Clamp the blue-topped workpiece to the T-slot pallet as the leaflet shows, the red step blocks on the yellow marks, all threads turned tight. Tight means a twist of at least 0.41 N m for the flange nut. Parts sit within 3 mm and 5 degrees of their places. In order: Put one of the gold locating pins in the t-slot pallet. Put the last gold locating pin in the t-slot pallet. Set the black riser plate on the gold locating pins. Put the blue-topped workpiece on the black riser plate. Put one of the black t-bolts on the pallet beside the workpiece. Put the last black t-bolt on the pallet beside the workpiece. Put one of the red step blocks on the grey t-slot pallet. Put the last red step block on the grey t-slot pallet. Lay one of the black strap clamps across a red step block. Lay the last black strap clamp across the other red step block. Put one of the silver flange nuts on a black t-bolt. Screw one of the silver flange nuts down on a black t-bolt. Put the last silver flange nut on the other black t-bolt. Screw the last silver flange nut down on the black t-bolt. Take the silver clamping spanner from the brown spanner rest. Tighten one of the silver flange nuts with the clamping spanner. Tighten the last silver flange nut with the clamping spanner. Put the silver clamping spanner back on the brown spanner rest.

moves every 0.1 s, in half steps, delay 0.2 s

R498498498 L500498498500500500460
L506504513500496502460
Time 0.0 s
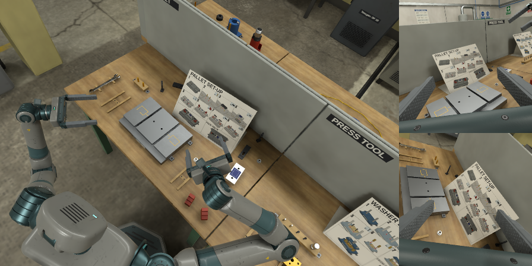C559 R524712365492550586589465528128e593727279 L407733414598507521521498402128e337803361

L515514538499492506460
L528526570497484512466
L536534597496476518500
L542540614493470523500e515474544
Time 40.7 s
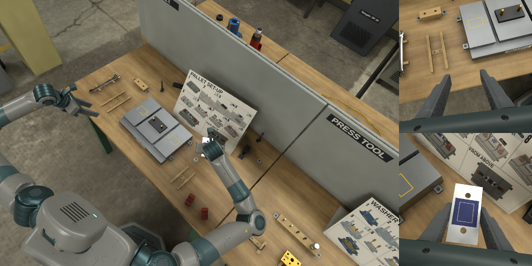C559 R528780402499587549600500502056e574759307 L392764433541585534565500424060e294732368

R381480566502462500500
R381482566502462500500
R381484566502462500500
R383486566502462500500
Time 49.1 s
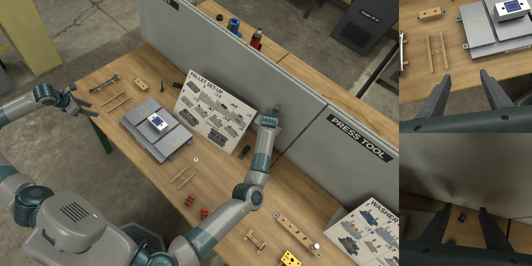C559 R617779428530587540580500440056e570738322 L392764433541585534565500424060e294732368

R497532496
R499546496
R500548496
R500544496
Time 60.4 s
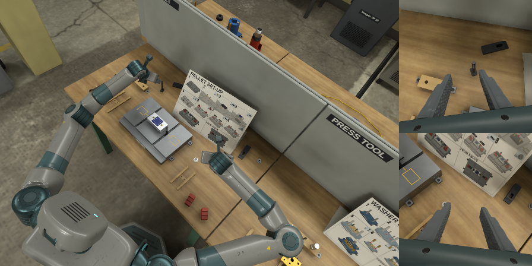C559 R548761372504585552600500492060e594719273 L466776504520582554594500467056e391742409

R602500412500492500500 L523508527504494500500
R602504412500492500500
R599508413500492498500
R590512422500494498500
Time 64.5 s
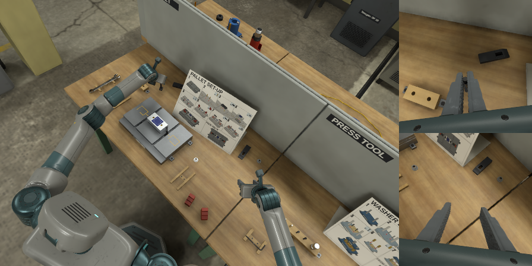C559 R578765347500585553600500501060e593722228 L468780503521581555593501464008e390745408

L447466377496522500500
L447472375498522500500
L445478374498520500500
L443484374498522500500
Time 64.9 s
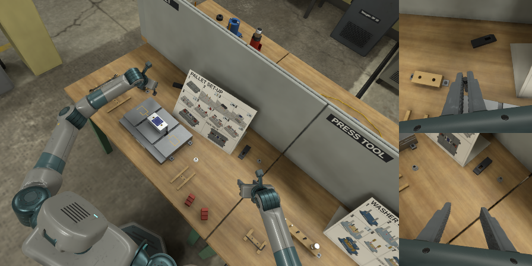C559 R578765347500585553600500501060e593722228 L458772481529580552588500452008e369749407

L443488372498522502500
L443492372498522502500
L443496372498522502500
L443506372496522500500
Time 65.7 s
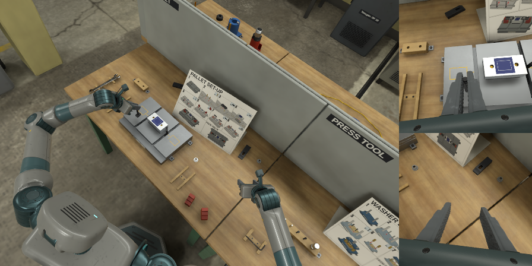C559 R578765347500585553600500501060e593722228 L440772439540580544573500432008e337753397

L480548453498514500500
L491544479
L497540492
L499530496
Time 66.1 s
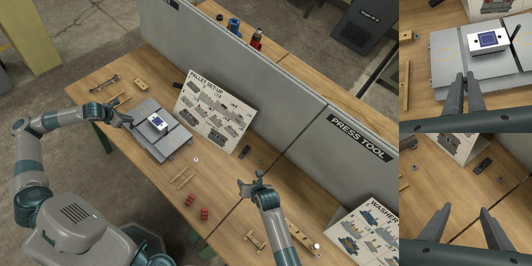C559 R578765347500585553600500501060e593722228 L436778429544581540567500426008e328756392

hold
hold
hold
hold
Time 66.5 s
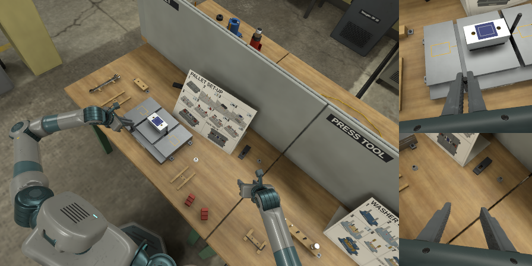C559 R578765347500585553600500501060e593722228 L436783429544581539567500425008e327758391

hold
L500498500
hold
L500498500
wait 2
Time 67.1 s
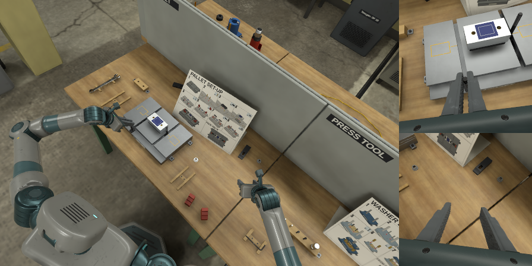C559 R578765347500585553600500501060e593722228 L436783429544581539567500425008e328758391

L504498502
L507500507500502502500
L511500511
L511498511
L511498511
L509498511
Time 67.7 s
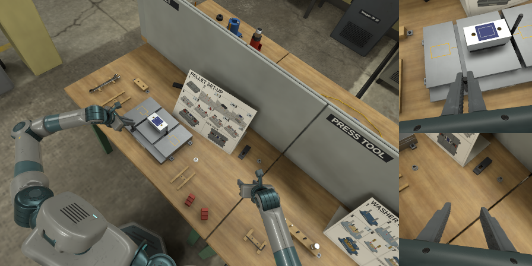C559 R578765347500585553600500500060e593722228 L438784430544581539566500425008e330758392

L507498509
hold
hold
hold
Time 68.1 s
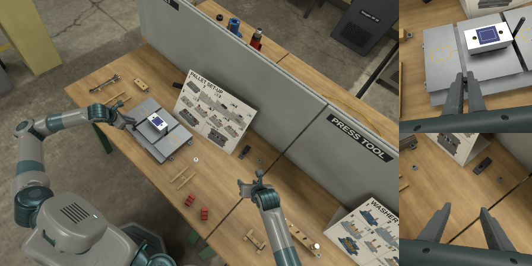C559 R578765347500585553600500501060e593722228 L440784432544581539566500425008e332759393

hold
L511500511
L525498525
L538498539
L541498543
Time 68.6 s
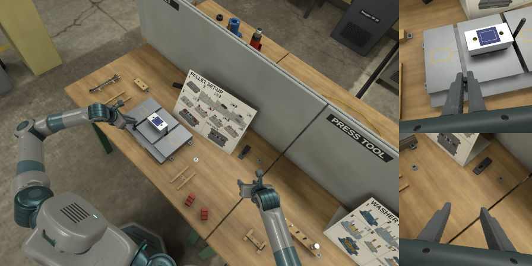C559 R578765347500585553600500501060e593722228 L441784433544581539566500425008e334759394

L541498543
L541498543
L541498543
L541498543
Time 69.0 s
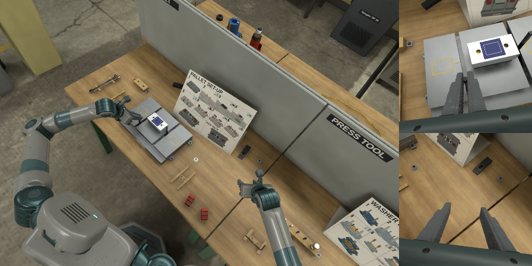C559 R578765347500585553600500500060e593722228 L449784442543582538566500425008e342760397

L539498541
L536498537
L523498525
hold
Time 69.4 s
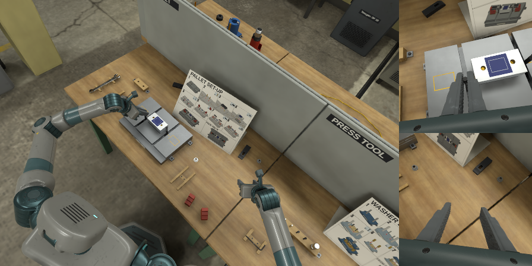C559 R578765347500585553600500500060e593722228 L456784449543582538566500425008e351760400

hold
hold
hold
L498498498500500500510
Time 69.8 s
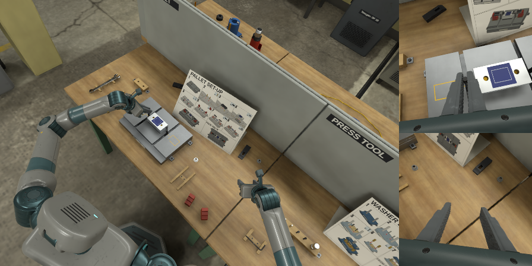C559 R578765347500585553600500501060e593722228 L457784451544581539566500425008e352760401

hold
hold
hold
L498486500
L498462500
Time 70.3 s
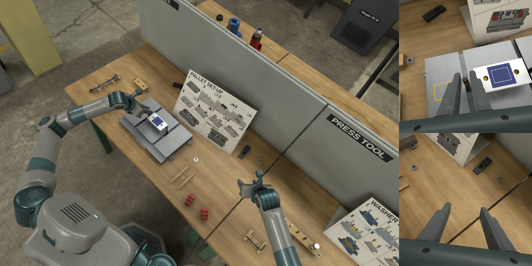C559 R578765347500585553600500500060e593722228 L457784451543581539566500425018e352760401

L501444490500506500540
L509438475500516500540
L524448449498530500540
L542466417498540502525
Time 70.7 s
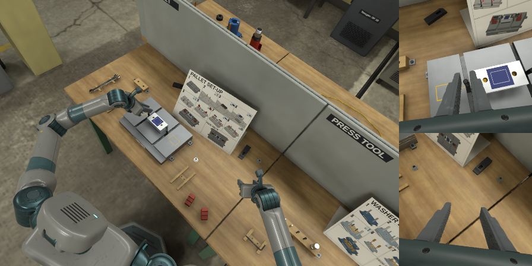C559 R578765347500585553600500501060e593722228 L458776449545581537563501423057e353756402

L556482392498544504500
L563494377498546504500
L566500369498544504500
L567506367498544502500
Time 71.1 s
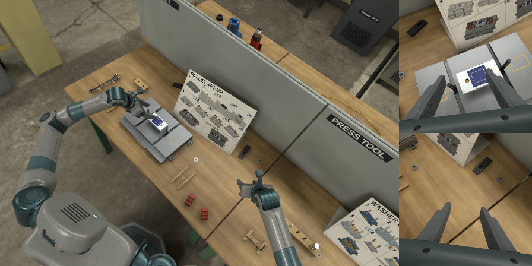C559 R578765347500585553600500501060e593722228 L467772434551582525543501410082e357754404

L567508367498542502500
L564510369498540502500
L564512369498540504500
L564512369500540504500
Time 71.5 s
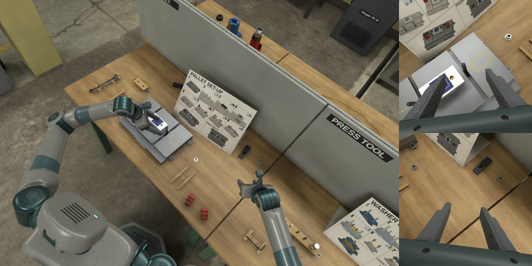C559 R578765347500585553600500500060e593722228 L478774411554583511520500402082e367756405

L562512371500538502500
L562514369500538502500
L562516371500536502500
L562518371500536502500
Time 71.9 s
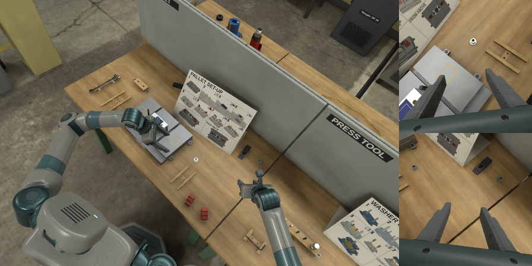C559 R578765347500585553600500500060e593722228 L488776392554584501500501400082e380759405

L562518371500536502500
L560518372500536502500
L560520372500536502500
L560522372500534502500
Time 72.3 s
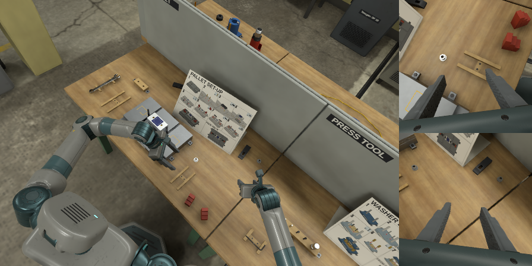C559 R578765347500585553600500500060e593722228 L499779370551585490479501402082e396761403

L560524372500534502500
L558526374500534502500
L552526388500530502500
L544522405500526500500
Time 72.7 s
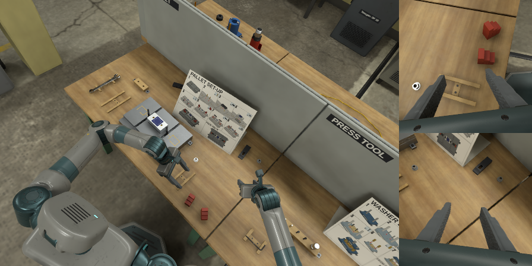C559 R578765347500585553600500500060e593722228 L510783349546586480460500409082e414763397

L530516435500518500500
L515508464
hold
hold
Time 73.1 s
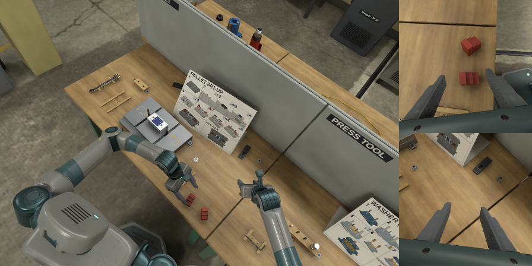C559 R578765347500585553600500501060e593722229 L518788333542587473446500416082e424764392

hold
hold
L496516500500500500484
L494532499
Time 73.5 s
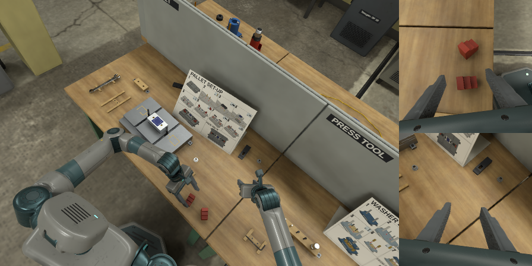C559 R578765347500585553600500501060e593722229 L518788333542587473446500416082e424764392

L494546499
L496548500
L498550500
L496548500
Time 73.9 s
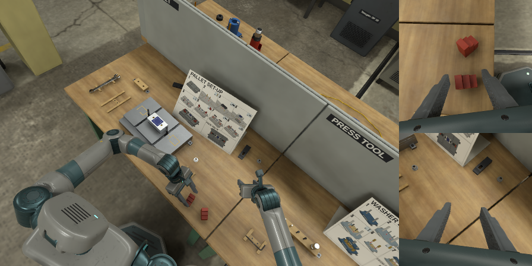C559 R578765347500585553600500500060e593722228 L518794333542587473446500416066e422768391

L496548500
L496540500
L498528500
hold
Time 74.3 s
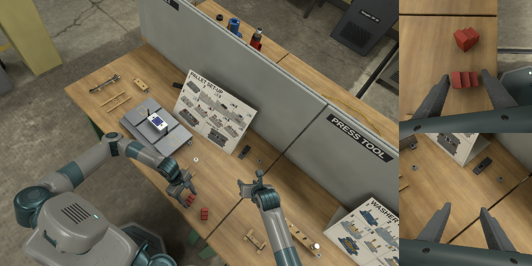C559 R578765347500585553600500501060e593722229 L518802333542587473446500416066e419773390

hold
L498498498500500498460
L496498498500500498460
L496498498500500500460
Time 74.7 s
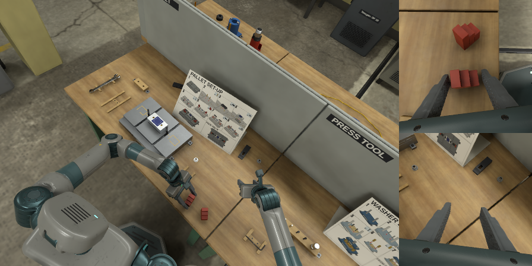C559 R578765347500585553600500501060e593722229 L518804333542587473446500416047e419774389

L496498500500500500490
L498498500500500500490
L498498500500500500490
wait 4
L487474506500494500500
L476452517500490500500
L452434543500480498500
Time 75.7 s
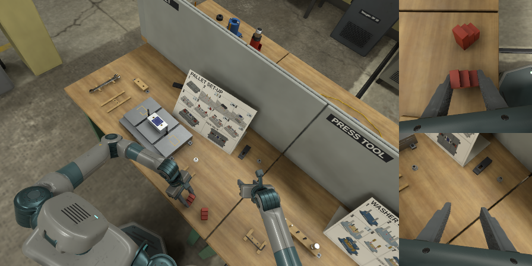C559 R578765347500585553600500501060e593722229 L517804333542587473447500415048e419774390

L429432568500474498500
L412440590500468498500
L407452603500466500500
L406462609500466500500
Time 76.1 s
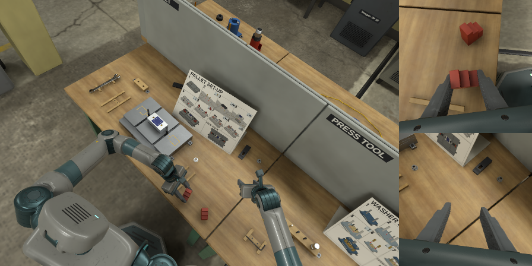C559 R578765347500585553600500501060e593722229 L510795341545587478457500410048e409769396

L408470612500468502500
L409474614500468500500
L409476614500468500500
L409480616500466500500
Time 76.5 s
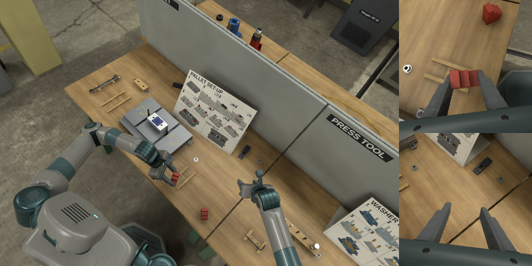C559 R578765347500585553600500501060e593722228 L492789362549587489477500403048e389766402

L411482616500466500500
L413484620502466500500
L415486620502468500500
L415488620502468500500
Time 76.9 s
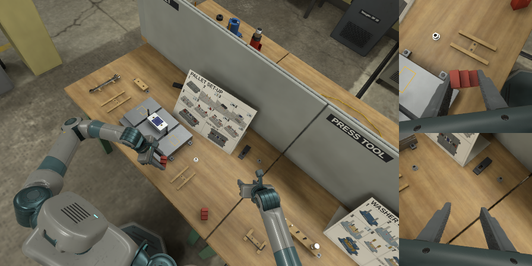C559 R578765347500585553600500501060e593722228 L479786379550586497494499400048e369763403

L415490620500466500500
L416490623500466500500
L418492625500464500500
L420494627502464500500
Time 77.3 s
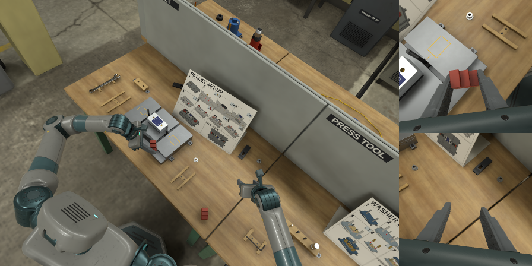C559 R578765347500585553600500501060e593722228 L464785403549587508516499401048e352759401

L422494627502464500500
L426496630502462500500
L432498631502460500500
L439500634502458500500
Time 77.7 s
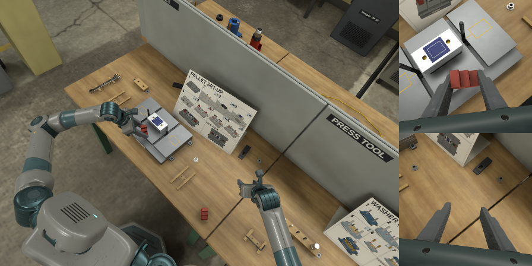C559 R578765347500585553600500501060e593722228 L451784425546587518536500407048e342756398

L449502637502456500500
L475506634502454500500
L501512623502454500500
L522520587502464500500
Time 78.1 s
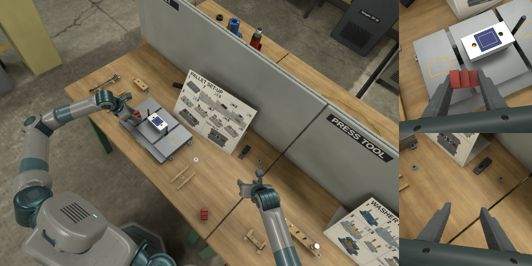C559 R578765347500585553600500500060e593722228 L442786448540587529559500419048e341755398

L526526550502476500500
L520518519
L510508503
hold
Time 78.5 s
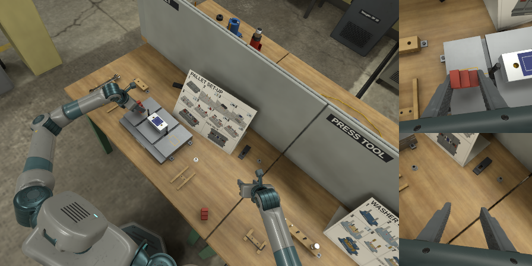C559 R578765347500585553600500501060e593722228 L445790460534587535571500430048e349757401

hold
hold
L502502498500500498500
L502508496
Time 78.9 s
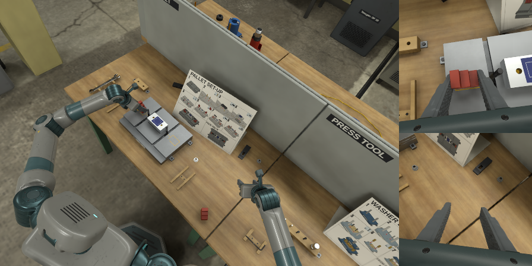C559 R578765347500585553600500501060e593722228 L446791460534587536572500430048e350757401

L502512496
L500512498
hold
L498500498
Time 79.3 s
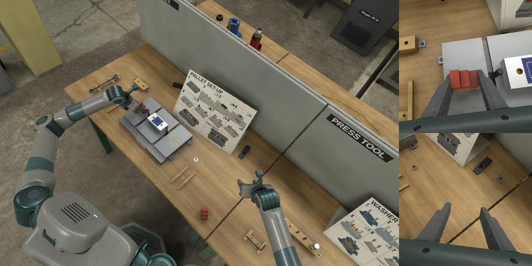C559 R578765347500585553600500501060e593722228 L447793460535587536572500430048e350759400

hold
hold
L498502498500500500510
L498502498500500500508
hold
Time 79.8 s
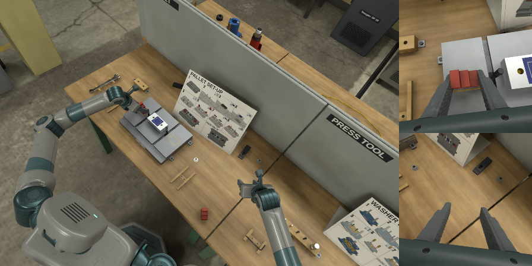C559 R578765347500585553600500501060e593722228 L447793460535587536572500430057e350759400

hold
R487502492500492500522 L498486500
R464510479498476500500 L498464500
R442518467496458500500 L498440498
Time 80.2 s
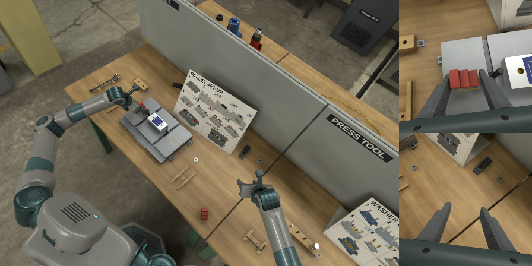C559 R577765346498585553600500503077e593722228 L447793460535587536572500430056e350759400

R425522456494442499500 L498428498
R417524452494432499500 L491420495500500500504
R417526452494426499500 L481416492500502500500
R421528452494424497500 L460414481502502498500
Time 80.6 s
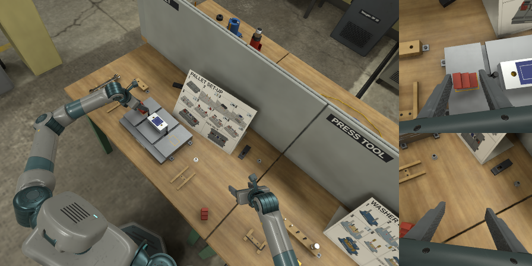C559 R567769340485586548595500530082e592722225 L447783460535587536572500430060e351754402

R423526452494422497500 L433420468502504498500
R425526453495422495500 L411430455502506498500
R427528453495422495500e508502533 L393442449e440482481
R431532453497424496500 L386456444500506500500e392476457
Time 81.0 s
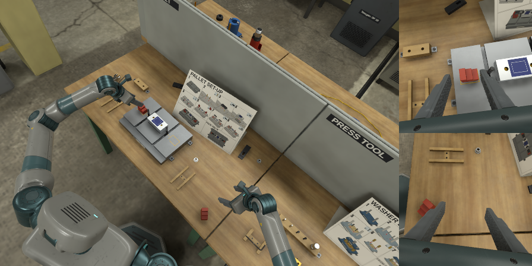C559 R554774332468588535572500569082e592723226 L438769455536586537570500429060e342748401

R433534454497424496500 L382466443500506498500
R435538452497424494500 L380474441500506498500
R434544450497424494500 L379482439498506498500
R441546454497432494500 L380492441498506500500
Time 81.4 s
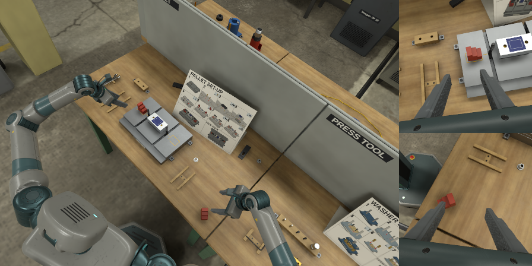C559 R543780325459590516535499594082e593723232 L418762446538585536568501427060e323743392

R450546462499444496500 L382500441500506500500
R465536474499462496500 L396510447500506500500
R480522483500478498500 L413516455
L439516468
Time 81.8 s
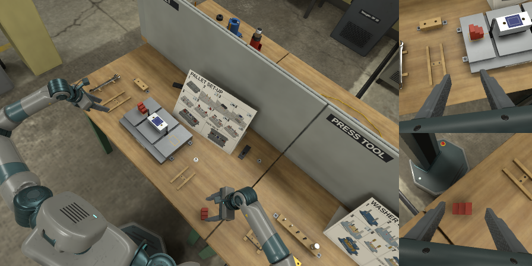C559 R534787318459591501501500600082e595726239 L399762437539585535566501425060e302737377

L468510482498502500500
hold
hold
hold
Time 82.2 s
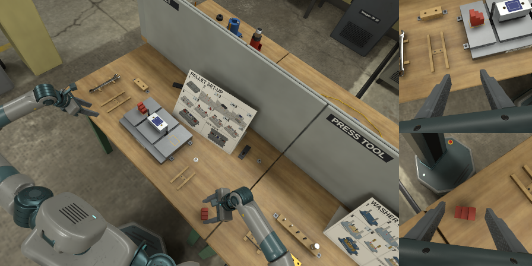C559 R533789317459591499497499600082e595726240 L391764433540585534565500424060e295732369

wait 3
R500498498
hold
hold
R500516500500500500484
R498532500498500500500
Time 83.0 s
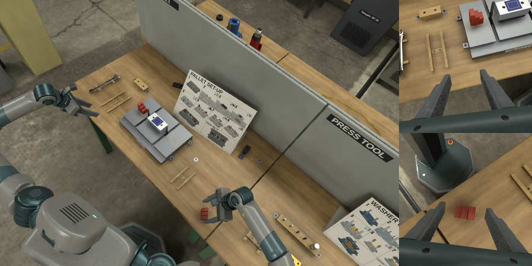C559 R533789318459591499497500600082e595726240 L391764433540585534565500424060e295732369

R498546500
R498548498
R500548498
R498548498
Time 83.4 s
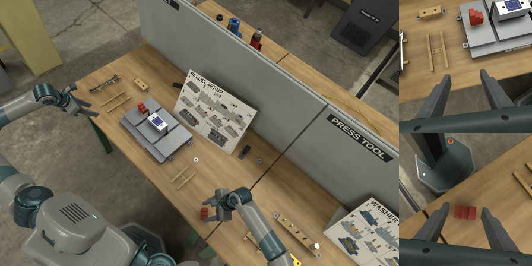C559 R533794318459591498497501600066e595728241 L391764433540585534565500424060e295732369

R500546498
R498542498
R500528498
hold
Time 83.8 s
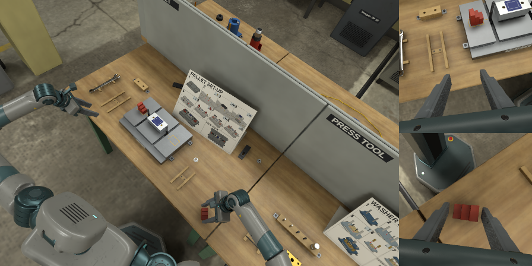C559 R533803318459591498497501600066e595731242 L391764433540585534565500424060e295732369

hold
R500498498500500500460
R500498500500500500460
R500498500500500500460
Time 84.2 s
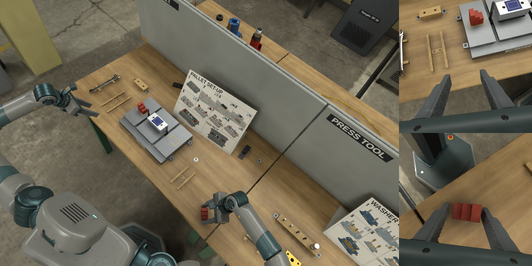C559 R533805318459591498497501600064e595732242 L391764433540585534565500424060e295732369

R500498500500500500490
R500498500500500500490
R498498498500500500490
hold
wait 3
